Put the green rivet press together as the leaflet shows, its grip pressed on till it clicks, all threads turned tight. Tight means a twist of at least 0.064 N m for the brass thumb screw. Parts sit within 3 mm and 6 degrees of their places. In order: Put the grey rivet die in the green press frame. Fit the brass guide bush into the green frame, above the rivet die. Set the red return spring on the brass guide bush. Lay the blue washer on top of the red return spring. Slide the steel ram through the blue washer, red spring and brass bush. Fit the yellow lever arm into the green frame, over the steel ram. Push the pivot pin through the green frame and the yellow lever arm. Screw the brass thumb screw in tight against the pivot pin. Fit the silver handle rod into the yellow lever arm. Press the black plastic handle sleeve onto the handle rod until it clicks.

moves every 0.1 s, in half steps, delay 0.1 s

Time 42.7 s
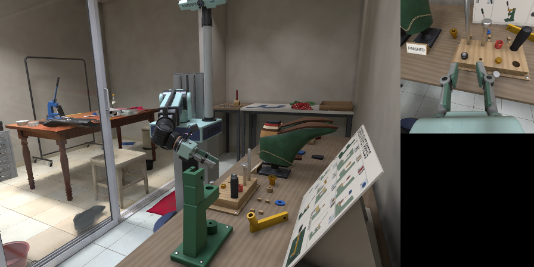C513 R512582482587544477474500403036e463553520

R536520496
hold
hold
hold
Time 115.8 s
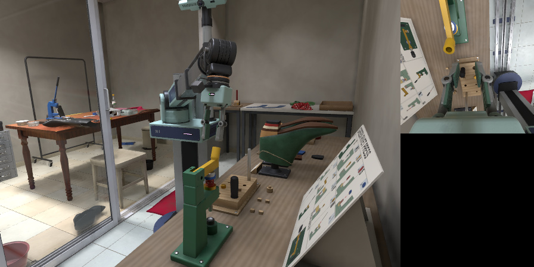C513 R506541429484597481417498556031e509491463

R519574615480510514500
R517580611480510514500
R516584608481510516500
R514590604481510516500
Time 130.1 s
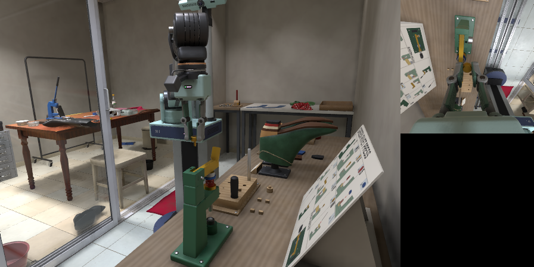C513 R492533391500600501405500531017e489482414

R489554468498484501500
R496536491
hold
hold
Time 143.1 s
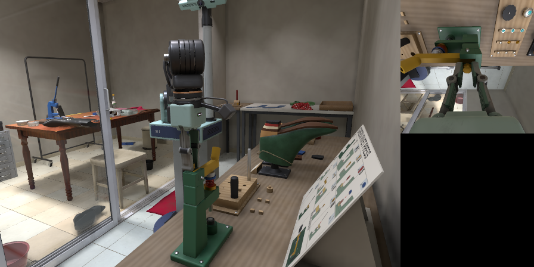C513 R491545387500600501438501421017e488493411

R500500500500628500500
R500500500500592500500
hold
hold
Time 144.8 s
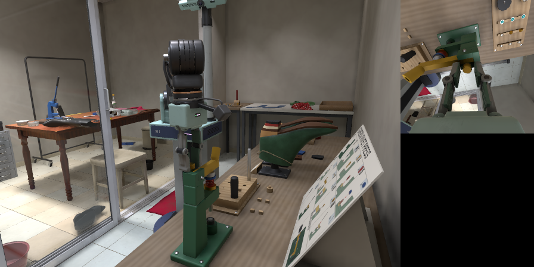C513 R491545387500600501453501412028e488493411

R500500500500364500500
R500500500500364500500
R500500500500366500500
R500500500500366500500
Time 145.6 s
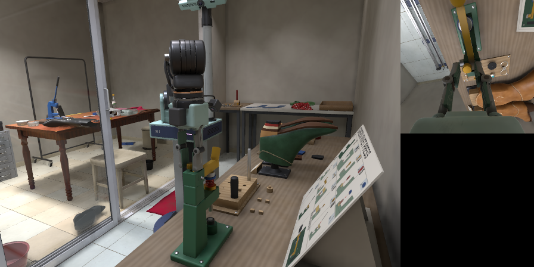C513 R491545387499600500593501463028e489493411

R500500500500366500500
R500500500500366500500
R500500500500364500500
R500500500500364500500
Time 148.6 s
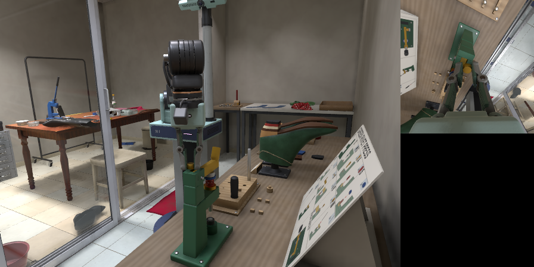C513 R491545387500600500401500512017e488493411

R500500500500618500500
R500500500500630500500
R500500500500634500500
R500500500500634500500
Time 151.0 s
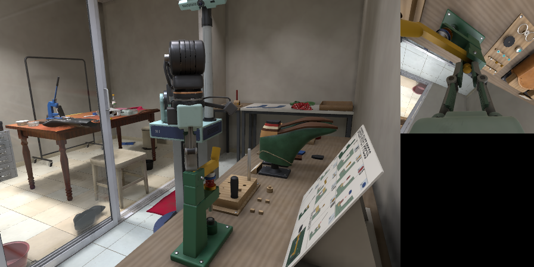C513 R491546387500600501493501400017e488493411

R500500500500634500500
R500500500500634500500
R500500500500636500500
R498500501500630500500
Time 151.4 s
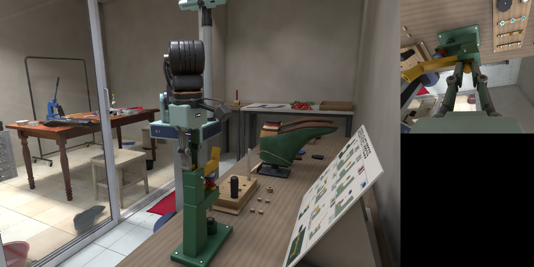C513 R491546387500600500424501435017e488493411

R500500500500592500500
hold
hold
R500500500502504499500
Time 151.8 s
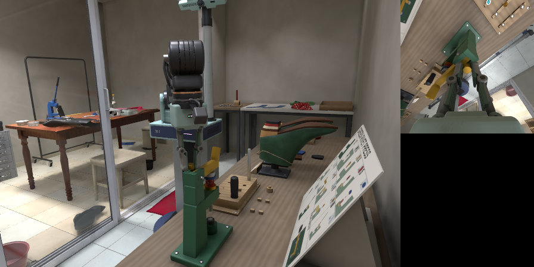C513 R491546387500600500405500470017e488493411

hold
hold
R500500500500500500511
hold
hold
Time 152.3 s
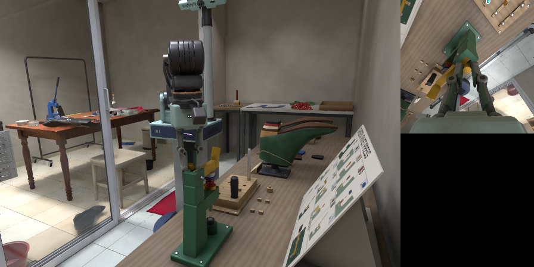C513 R491546387501600500405501470019e488493411

hold
R500500500500480500500
R500500500500442500500
R500500500500406500500
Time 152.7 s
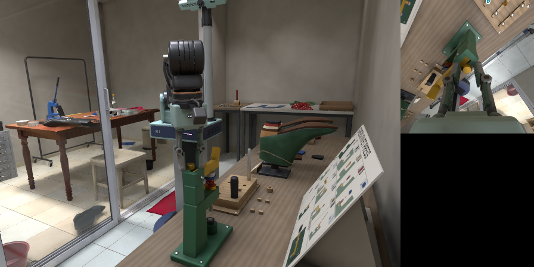C513 R491546387500600500406501465028e488493411

R500500500500386500500
R500500500500382500500
R500500500500380500500
R500500500500380500500
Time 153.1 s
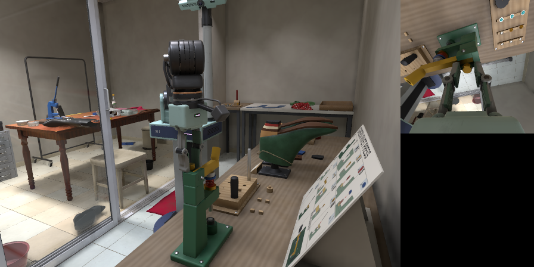C513 R491546387500600501446501416028e488493411

R500500500500378500500
R500500500500378500500
R500500500500378500500
R500500500500380500500
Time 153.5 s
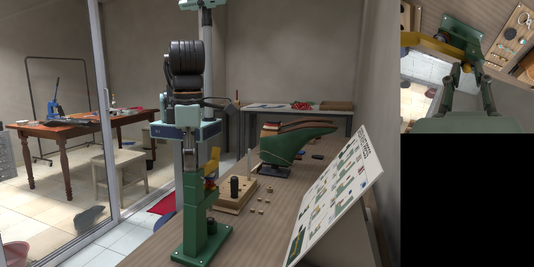C513 R491546387500600501514501401028e488493411

R500500500500380500500
R500500500500400500500
R500500500500438500500
hold
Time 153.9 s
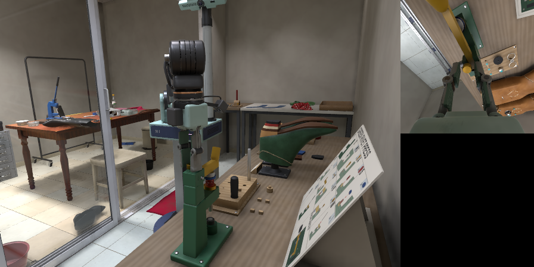C513 R491546387500600500571501430028e488493411

R500500500500492500500
hold
hold
R500500500500500500484
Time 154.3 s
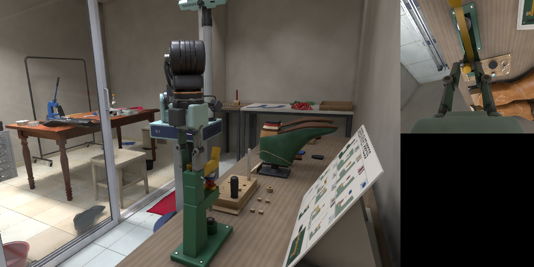C513 R491546387500600500576501435028e488493411

hold
hold
hold
hold
hold
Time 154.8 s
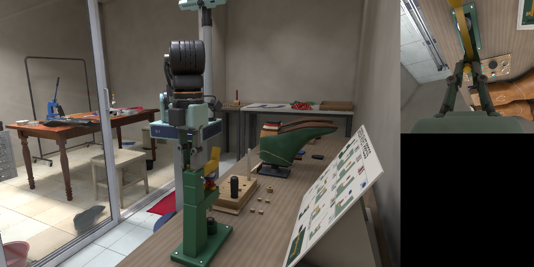C513 R491546387500600500576500435017e488493411

R500500500500508500500
R500500500500540500500
R500500500500578500500
R500500500500606500500
R500500500500616500500
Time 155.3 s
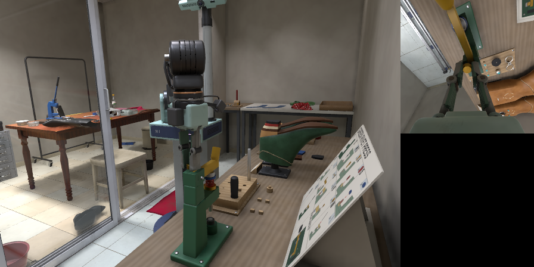C513 R491546387500600500555501417017e488493411

R500500500500620500500
R500500500500620500500
R500500500500622500500
R500500500500622500500
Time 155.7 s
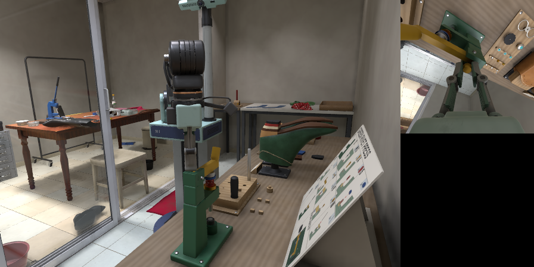C513 R491546387500600501489501401017e488493411

R500500500500622500500
R500500500500622500500
R500500500500622500500
R500500500500616500500
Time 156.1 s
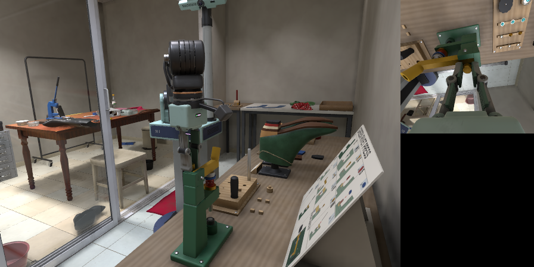C513 R491546387500600501427501431018e488493411

R500500500500582500500
R500500500500544500500
hold
hold
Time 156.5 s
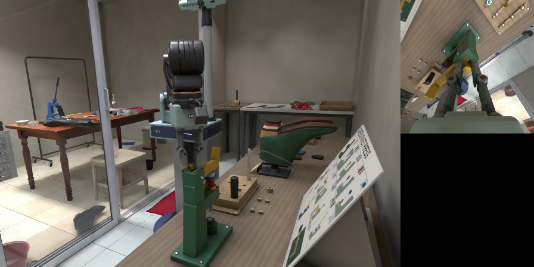C513 R491546387500600500405500469017e488493411

hold
R500500500500500500511
hold
hold
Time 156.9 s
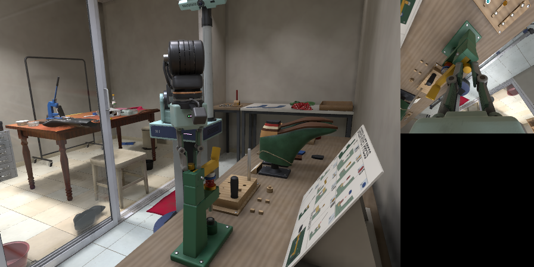C513 R491546387500600500405500470022e488493411

hold
R500498500
R501480502
R504460509500496500500
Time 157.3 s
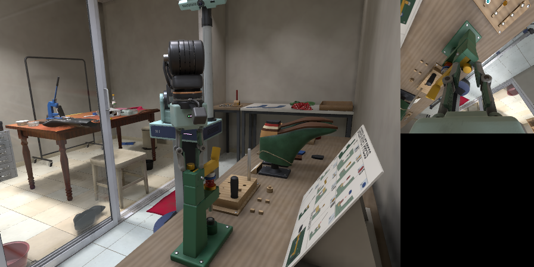C513 R491544387500600500405500470028e488492411

R519448535500490500500
R538450566500480500500
R555466593500476500500
R562478608500472500500
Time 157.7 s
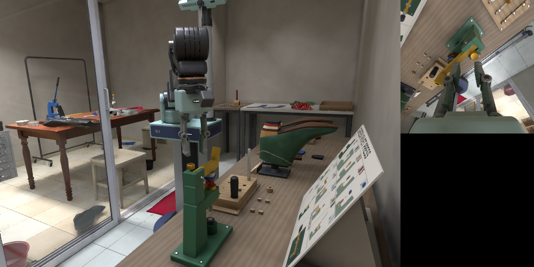C513 R496537396500600500408500461028e492485420

R565492613500472500500
R564500611500472500500
R567506612500472500500
R566508611502472499500
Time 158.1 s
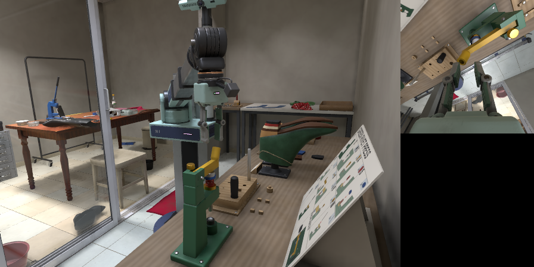C513 R507536415500600500415500447028e502485439

R567512612502472499500
R564514611502472499500
R565518613500472500500
R564520611500474500500
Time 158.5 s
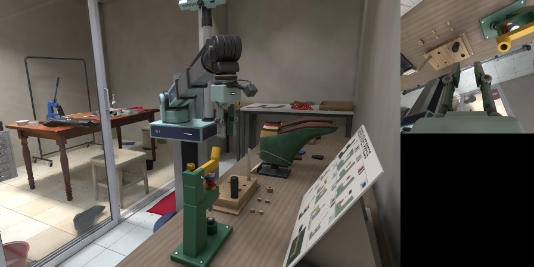C513 R518538434500600500425500433028e512487457

R564524611500482500500
R563528610500490500500
R562534608
R562538608502498499500
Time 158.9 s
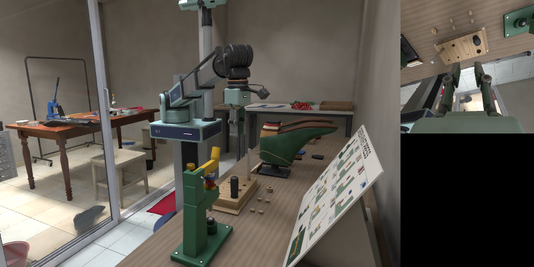C513 R529543452500600500431500427028e521492475

R560546604
R557552597
R544554574
R529550548
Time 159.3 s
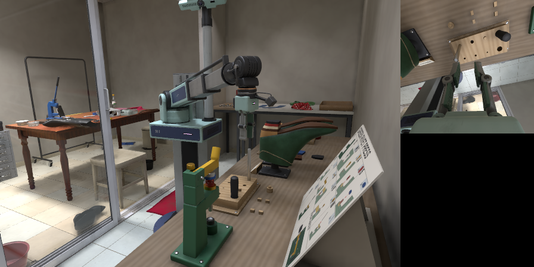C513 R539551469500600500432500427028e528499491

R514534524
hold
hold
hold
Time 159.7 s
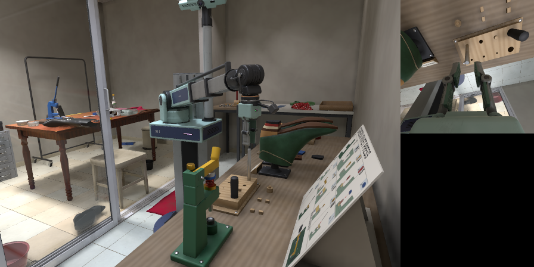C513 R541555472500600501431501427028e530503494

hold
R498512501498500501500
R498526501
R498536501
R500538500
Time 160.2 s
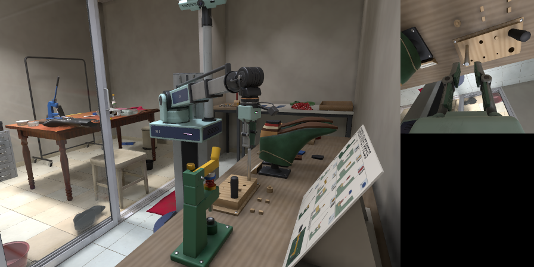C513 R540560472500600500431500427028e529506494

R500536500
R500536500
R500534500
R500530500
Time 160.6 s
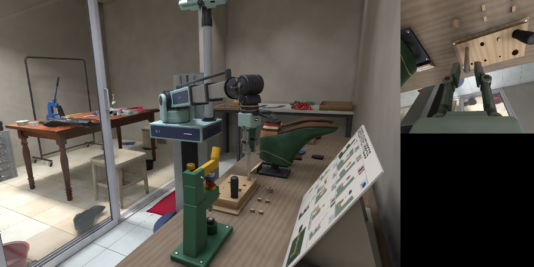C513 R540565472500600500431500427028e529511494

R500522500
hold
hold
hold
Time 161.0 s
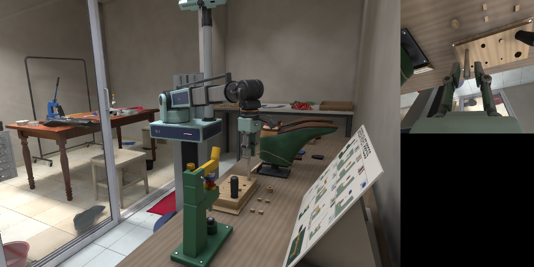C513 R540568472500600500431500427028e529514495

R500500500500500500472
hold
hold
hold
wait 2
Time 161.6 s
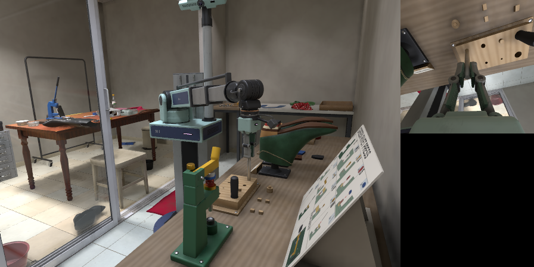C513 R540568472500600500431500427011e529514495

R500496500
R500482500
R500464500
R500450500
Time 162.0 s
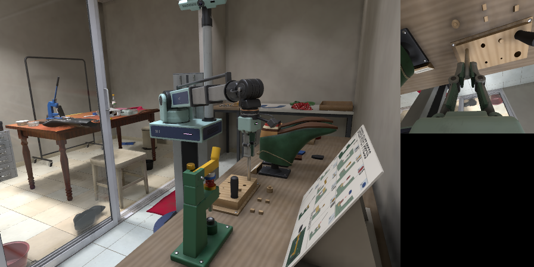C513 R540565472500600500431500427011e529512495

R499440498498500501500
R494424487494496505500
R485406474488492508500
R477396456485490511500
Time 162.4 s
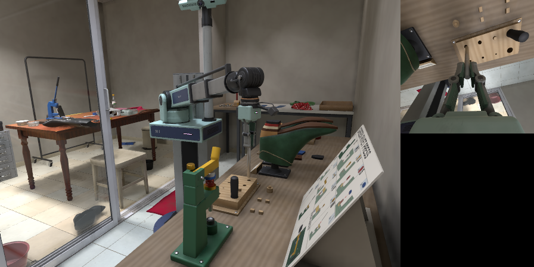C513 R539551470497600496434495425011e530501494

R469392444484488512500
R465394435484488512500
R462396429482488513500
R460400424482488513500
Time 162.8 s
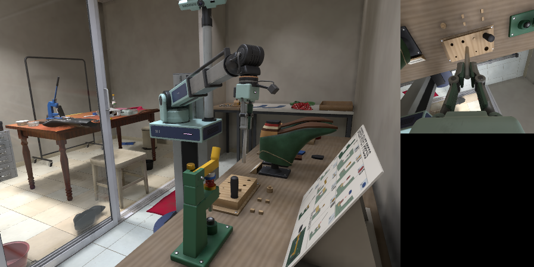C513 R534535460492599487439485422011e528486489

R458402420482488513500
R456406417482488513500
R453410416482488513500
R453416410482488513500
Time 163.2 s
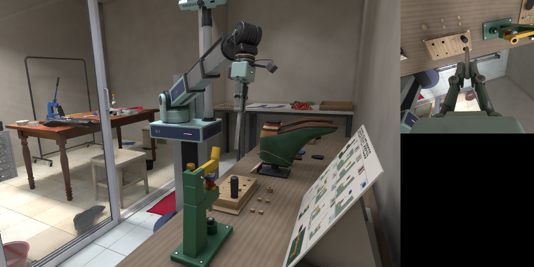C513 R526517445485596475447471420011e526473482

R449426407482488513500
R448448405482488513500
R451472410484490512500
R463500431488492508500
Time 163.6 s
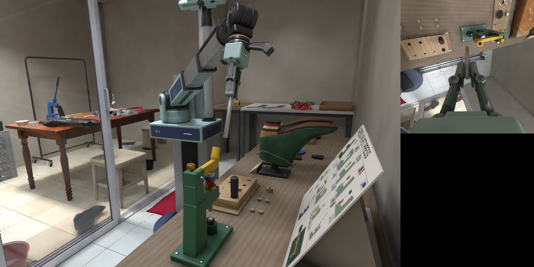C513 R518509431481592465454460421011e521466472

R477516456
R491518480496498502500
hold
hold
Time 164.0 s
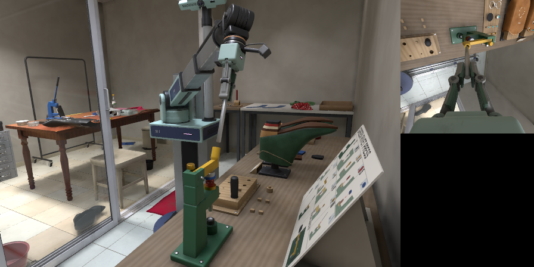C513 R515512425480590462456457421011e519469469

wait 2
R497504499
R496510495
R495514494
R495516494
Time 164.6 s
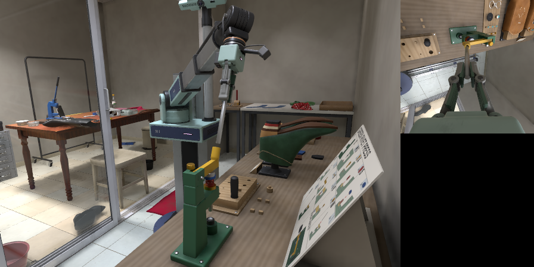C513 R515513424480590462456457421011e518470468

R495516494
R495514494
R497510495
hold
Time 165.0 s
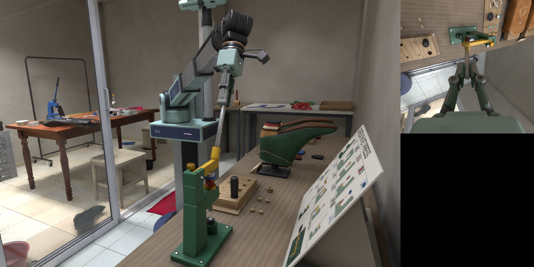C513 R514515423480590462456457421011e518472467

hold
hold
R498510496
R494522492
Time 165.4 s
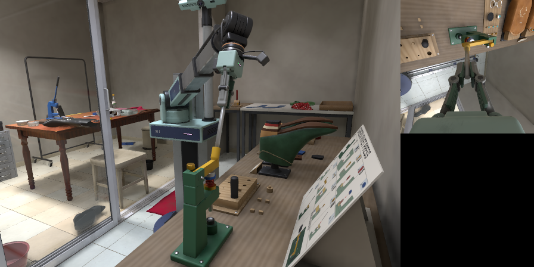C513 R514517423480590462456457421011e518473467

R493528490
R495524489
R497514495
hold
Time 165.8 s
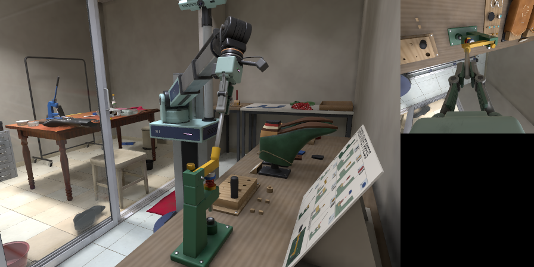C513 R513520421480590462456457421011e517476465

hold
R499502498500500500527
hold
hold
R500502500
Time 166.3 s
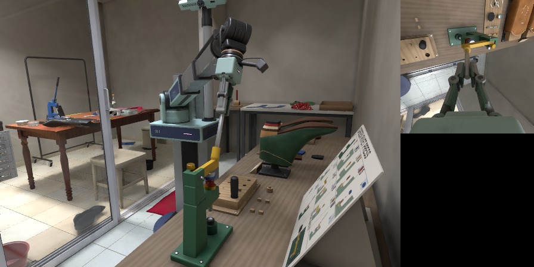C513 R513521421480590462456457421036e517477465

hold
hold
R501496502
R504480509
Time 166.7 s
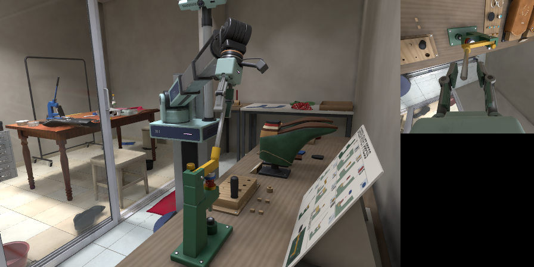C513 R513520421480590462456457421038e517477465

R510460515
R516438528502500499500
R520430537505498497500
R530452554513498494500
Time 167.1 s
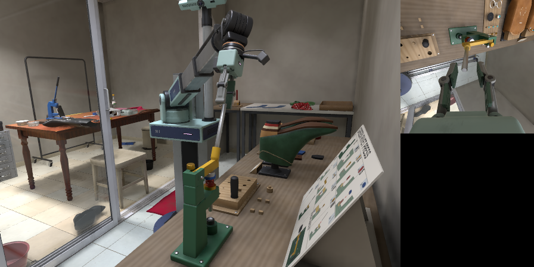C513 R516510426481591463456459420038e518469468

R536492567518500491500
R534548563520500491500
R528594549522500490500
R517626532521500488500
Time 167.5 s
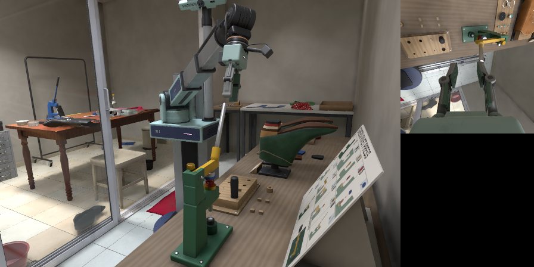C513 R520516435485595473455469416038e521470473

R511638519521500488500
R509640514521500488500
R507640510521500488500
R504640509521500488500
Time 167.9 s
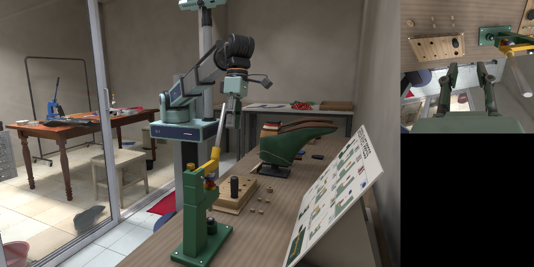C513 R522540438492598485453482413038e519489470

R502638508521500488500
R501626506520500491500
R502608504518500491500
R503578501513500494500
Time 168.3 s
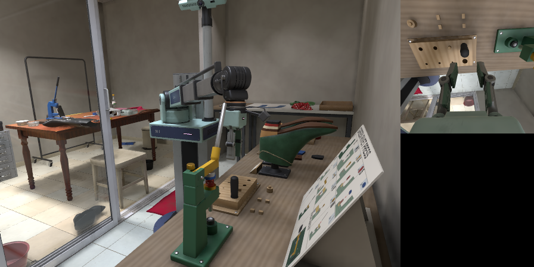C513 R523564439498600497452497412038e516508465

R500550500
R500526500503500496500
hold
hold
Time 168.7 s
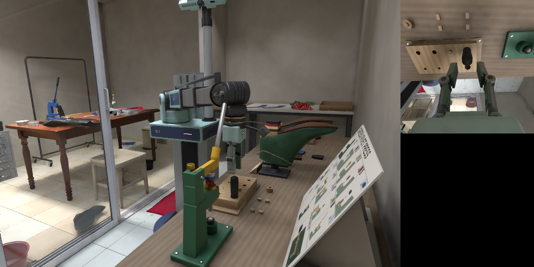C513 R523568439500600499452499412038e515514463

hold
R500514500
R500528500501500502500
R500538500
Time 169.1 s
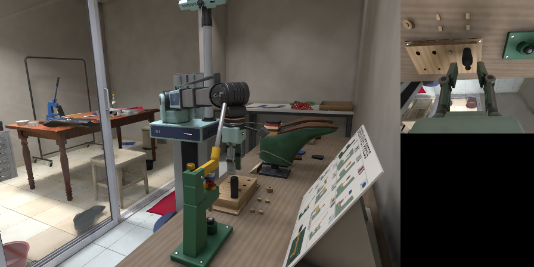C513 R523570439500600500452500412038e515515463

R502538499
R500536500
R500534500
R500534500
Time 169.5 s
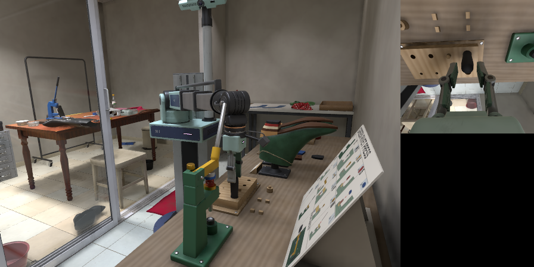C513 R523577439499600500452500412038e516521463

R500532500
R500522500
hold
hold
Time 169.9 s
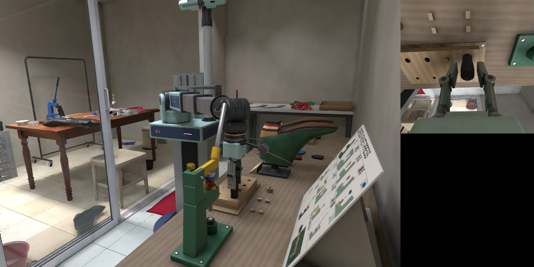C513 R523581439499600500452500412038e516525463

hold
R500500500500500500462
hold
hold
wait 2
